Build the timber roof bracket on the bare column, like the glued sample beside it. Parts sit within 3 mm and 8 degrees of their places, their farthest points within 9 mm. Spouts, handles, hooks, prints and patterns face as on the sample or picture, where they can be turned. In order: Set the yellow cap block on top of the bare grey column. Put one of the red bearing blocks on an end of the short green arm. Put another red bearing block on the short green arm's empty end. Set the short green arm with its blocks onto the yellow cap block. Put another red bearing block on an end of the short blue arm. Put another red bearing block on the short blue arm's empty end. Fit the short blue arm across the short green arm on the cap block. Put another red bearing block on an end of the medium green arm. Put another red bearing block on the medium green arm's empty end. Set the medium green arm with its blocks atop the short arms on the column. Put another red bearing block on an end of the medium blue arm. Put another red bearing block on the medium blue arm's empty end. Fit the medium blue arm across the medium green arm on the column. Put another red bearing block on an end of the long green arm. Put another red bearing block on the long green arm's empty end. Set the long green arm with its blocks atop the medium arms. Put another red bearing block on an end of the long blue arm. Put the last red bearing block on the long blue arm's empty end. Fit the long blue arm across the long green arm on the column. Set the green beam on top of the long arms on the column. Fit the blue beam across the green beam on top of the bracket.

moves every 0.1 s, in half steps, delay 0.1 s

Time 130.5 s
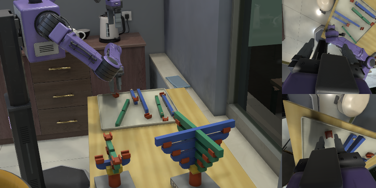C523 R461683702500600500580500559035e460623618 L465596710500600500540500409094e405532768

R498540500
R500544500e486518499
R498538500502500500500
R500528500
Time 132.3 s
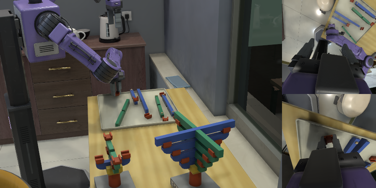C523 R462688702500600501582500557026e459625618 L465596710500600500540500409094e405533768

R566456525500540500500e517484528
R572468529500544500500e516484532
R572476529500546500500e516486534
R564484525500542500500e512488531
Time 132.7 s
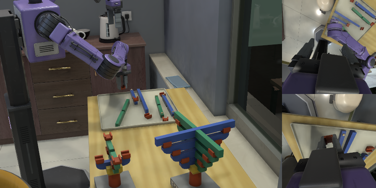C523 R472681706499600501592500540026e462622622 L465596710500600500540500409094e405533768

R553490521500534500500e509492526
R540496514500524498500
R527498509500516498500
R515498505
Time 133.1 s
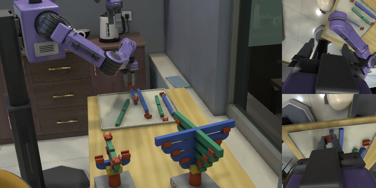C523 R481679709499600501598501520026e464621627 L465596710500600500540500409094e405533768

hold
hold
hold
R500516500500502500500
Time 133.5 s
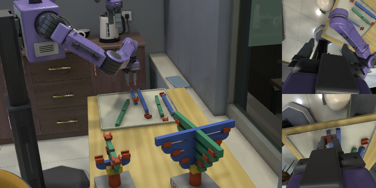C523 R483679710500600501599500517026e464620627 L465596710500600500540500409094e405533768

R500530498
R498536498
R498530498
R500524498
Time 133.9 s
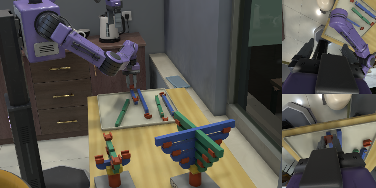C523 R483683710500600501599500516026e463621628 L465596710500600500540500409094e405533768

R500520498e490512500
R500518498
R501516496
R501508496
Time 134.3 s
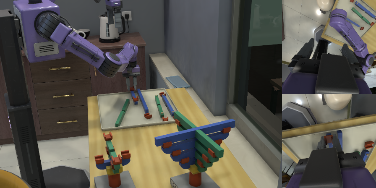C523 R483685709500600501599500516026e462622628 L465596710500600500540500409094e405533768

R501502496
R501500496500500502500
hold
hold
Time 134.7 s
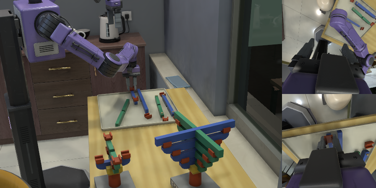C523 R483685709500600501599500516026e462622628 L465596710500600500540500409094e405533768

hold
hold
hold
R500500500500500500510
R500500500500500500508
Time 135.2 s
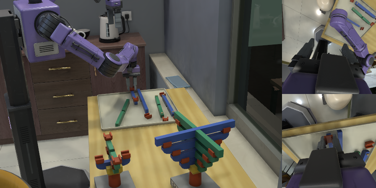C523 R483685709500600501599500516026e462622628 L465596710500600500540500409094e405533768

hold
hold
R500488500
R501468496
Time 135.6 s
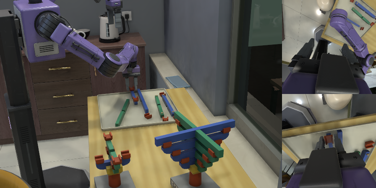C523 R483685709500600501599500516034e462622627 L465596710500600500540500409094e405533768

R505456474e510484471
R508456440500502500500e506482440
R513470415e499484420
R512490407e492486417
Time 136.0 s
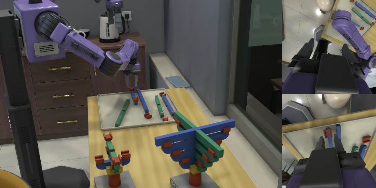C523 R484679704500600501599500515034e464620624 L465596710500600500540500409094e405533768

R512506421e489490433
R509514443e489494453
R505512466e493498474
hold
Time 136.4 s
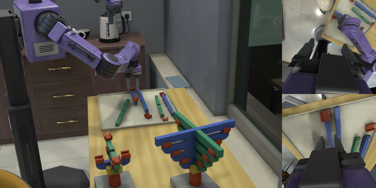C523 R486679692500600501599500515034e462618612 L465596710500600500540500409094e405532768

R501504494
hold
hold
hold
R500516500498500500489
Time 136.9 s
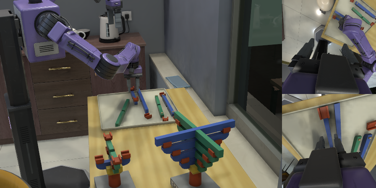C523 R486680691500600501599500515034e462618610 L465596710500600500540500409094e405532768

R500530500
R498538500
R498534500
R500528500
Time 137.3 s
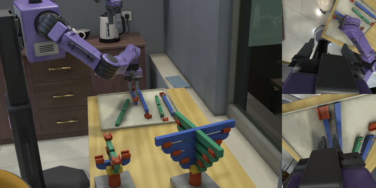C523 R486684691500600500599500515023e461620611 L465596710500600500540500409094e405532768

R500522500
R500516500
R500512500e494510501
hold
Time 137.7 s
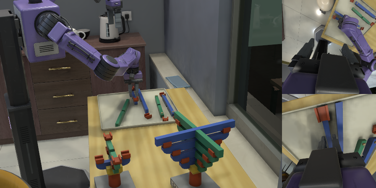C523 R486688691500600500599500515023e461620611 L465596710500600500540500409094e405532768

hold
hold
hold
R500500500500500500477
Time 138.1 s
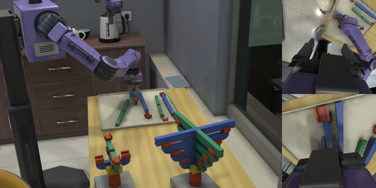C523 R486689690500600500599500515023e460621612 L465596710500600500540500409094e405533768

hold
hold
hold
R498492498
R499478496500502500500
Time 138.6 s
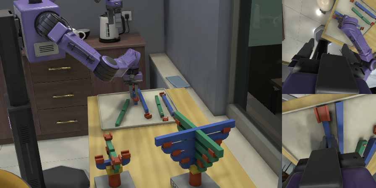C523 R486689690500600500599500515014e460621612 L465596710500600500540500409094e405533768

R499458484500504500500
R498438461500510500500e503470454
R495428432500516500500e496460428
R492424405500520500500e486448405
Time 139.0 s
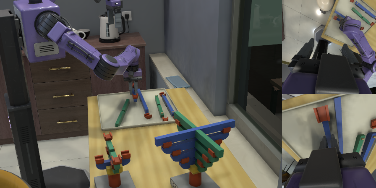C523 R486682687500600500599500512014e461619608 L465596710500600500540500409094e405533768

R490428384500524500500e477436391
R490434374500528500500e466426385
R490440367500530502500e455418385
R488444365498530502500e446410389
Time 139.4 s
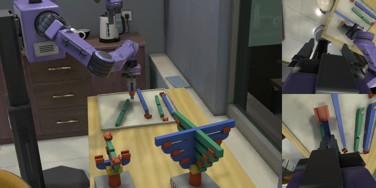C523 R485671669501600501600499499014e458610592 L465596710500600500540500409094e405533768

R488448363498530502500
R488452363498530502500
R489454361500530502500
R489454361500530502500
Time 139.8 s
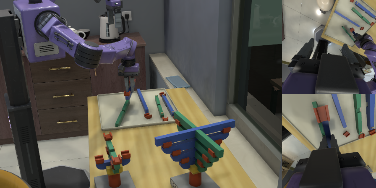C523 R483663648501600500598499482014e449595575 L465596710500600500540500409094e405533768

R489456359500530500500
R489458359500530500500
R489460359500532500500e400380470
R491460362500532500500e402390483
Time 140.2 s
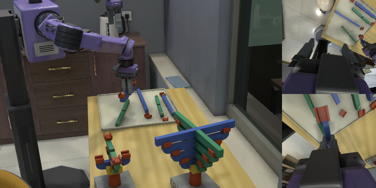C523 R481656626500600501594500467014e434574564 L465596710500600500540500409094e405533768

R489462359498532500500e405404493
R491464360498530500500e412420501
R491466360498530500500
R491468360500530500500
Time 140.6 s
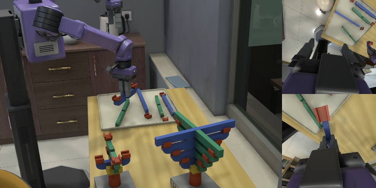C523 R480650601501600500586500449014e416556562 L465596710500600500540500409094e405533768

R489468359500532500500
R490470357500532500500
R488472357500532500500
R490472357500532502500
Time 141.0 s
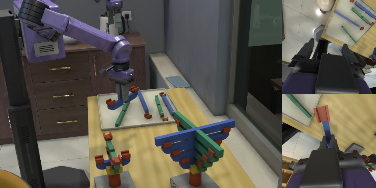C523 R478646581501600501577500437014e407551563 L465596710500600500540500409094e405533768

R490474357498532502500
R490476357498532500500
R490478357498530500500
R488480357498530500500
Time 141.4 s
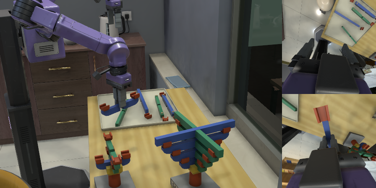C523 R477642558500600500565500424014e402550564 L465596710500600500540500409094e405533768

R488482355500530500500
R488486355500532500500
R490490355498532500500
R490494355498532500500
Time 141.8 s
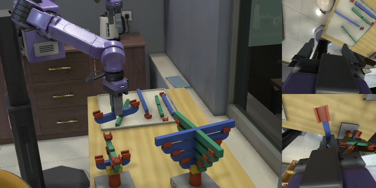C523 R475639535500600501551501414014e401552563 L465596710500600500540500409094e405533768

R490500357498532500500
R490508357498532500500
R491518370498528500500
R493528391498524500500
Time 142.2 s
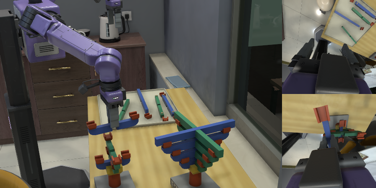C523 R473639513500600501536501407014e408558561 L465596710500600500540500409094e405533768

R495534422498518500500
R497534453
R498526477
R500516492
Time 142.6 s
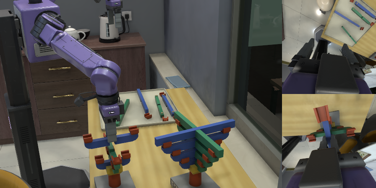C523 R472645500501600501526500404014e417567560 L465596710500600500540500409094e405533768

R500506498
hold
hold
R500508500
R500516500500502502500
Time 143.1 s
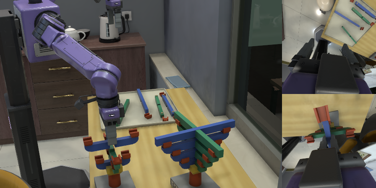C523 R472646499501600500526500403014e418568560 L465596710500600500540500409094e405533768

R500522500
R500522500
R500524500
R498526500
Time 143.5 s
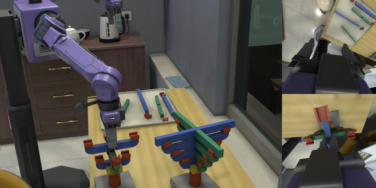C523 R472649499500600500525500403014e420570560 L465596710500600500540500409094e405533768

R500526500
R500528500
R502530498
R502526498
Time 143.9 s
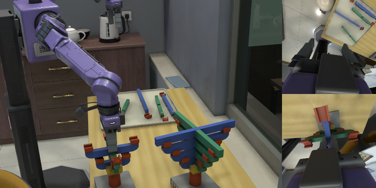C523 R472653499500600500525500403014e421572560 L465596710500600500540500409094e405533768

R500512498
R500500500
R500498498
hold
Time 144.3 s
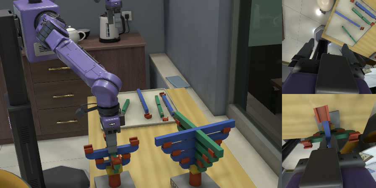C523 R472653499500600500525500403014e422572560 L465596711500600500540500409094e405533768

R500498500
hold
hold
hold
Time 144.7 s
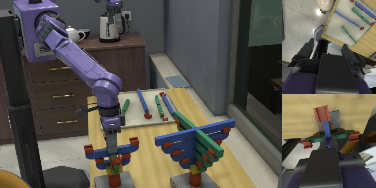C523 R472653499500600500525500403014e421572560 L465596710500600500540500409094e405533768

R500498500500500500510
R498498500500500500507
hold
hold
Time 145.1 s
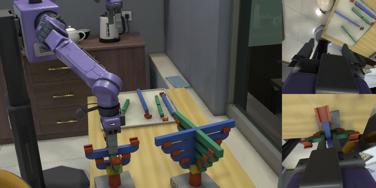C523 R472653499500600500525500403022e421572560 L465596710500600500540500409094e405533768

R500494500
R500484500
R500478500
hold
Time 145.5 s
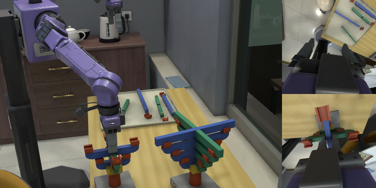C523 R472652499500600500525500403021e421571560 L465596710500600500540500409094e405533768

hold
hold
hold
R500500500498500500506
hold
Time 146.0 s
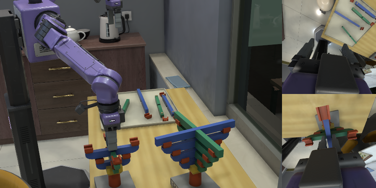C523 R472650499500600500525500403021e420570560 L465596710500600500540500409094e405533768

hold
hold
R504498503
R517498505500504500500
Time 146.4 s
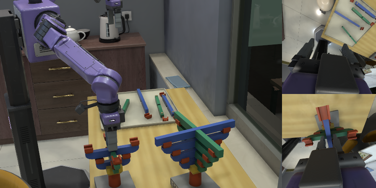C523 R472650499500600499525499403027e420570560 L465596710500600500540500409094e405533768

R531500508502506500500
R537504509
R533512509
R522518504
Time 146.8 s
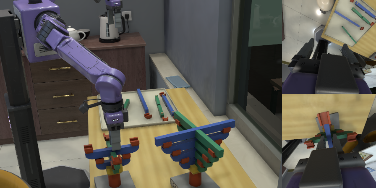C523 R476650500500600500523500403027e422572560 L465596710500600500540500409094e405533768

R510522502
R504520501
R500514500
hold
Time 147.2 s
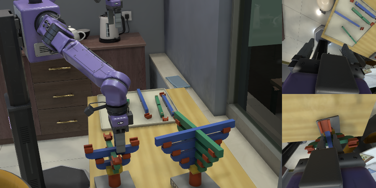C523 R478653500500600500523500403027e426574561 L465596710500600500540500409094e405533768

R500504502
hold
hold
hold
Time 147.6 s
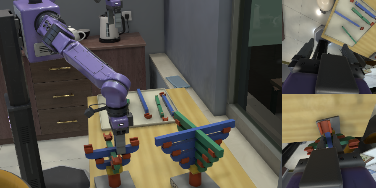C523 R478654501500600500523500403027e426575561 L465596710500600500540500409094e405533768

R500500500
R500500500498500500473
hold
hold
hold
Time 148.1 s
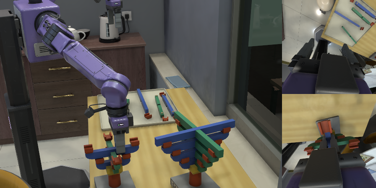C523 R479655501500600499523499403014e426574561 L465596710500600500540500409094e405533768

hold
R500498502500498500500
R500498502500494500500
hold
hold
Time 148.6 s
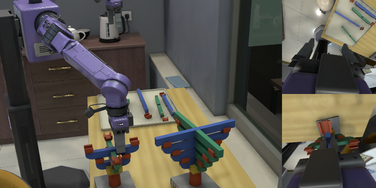C523 R479655501500600499524499403014e425574561 L465596710500600500540500409094e405533768

R498506502
R498514500
R500522500
R500522500
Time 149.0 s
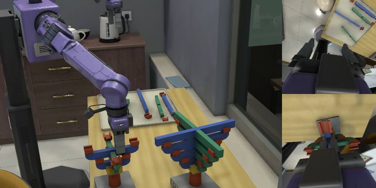C523 R478656501500600499525499403014e425574561 L465596710500600500540500409094e405533768

R500510500
R500498500
R500496500
hold
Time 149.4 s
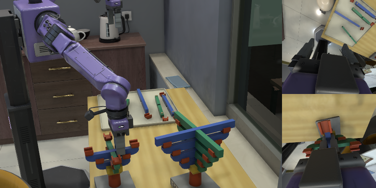C523 R478657501500600499525499403014e426575561 L465596710500600500540500409094e405533768

hold
hold
hold
hold
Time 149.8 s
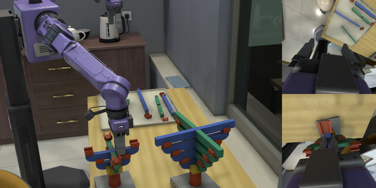C523 R478656501500600499525499403014e426575561 L465596710500600500540500409094e405533768

hold
R498498500
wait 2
R500498502500500500510
R500498502500500500509
hold
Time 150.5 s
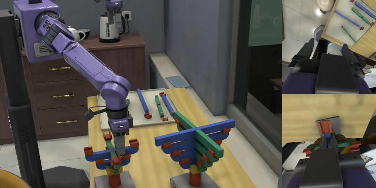C523 R478656501500600499525499403023e426575561 L465596710500600500540500409094e405533768

hold
R500494500
R500482500
R496472499
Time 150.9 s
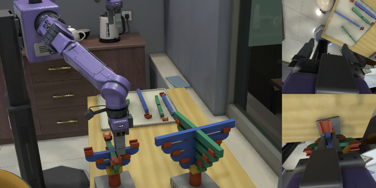C523 R478656501500600499525499403023e426575561 L465596710500600500540500409094e405533768

R488464498
R476470495
R463480491
R461490490
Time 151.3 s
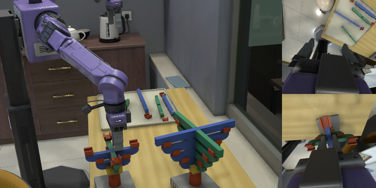C523 R476651500500600499525499403023e423572561 L465596710500600500540500409094e405533768

hold
hold
hold
hold
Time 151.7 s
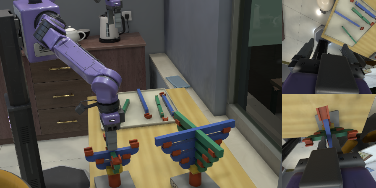C523 R472650499500600499525499403023e419570560 L465596710500600500540500409094e405533768

R498500500500500500477
R498500500
hold
hold
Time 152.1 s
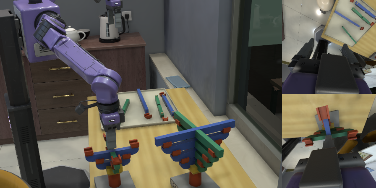C523 R472650499500600499525499403000e419570560 L465596710500600500540500409094e405533768

hold
R500506500
R500512500
R500520500
R500522498
R500522498
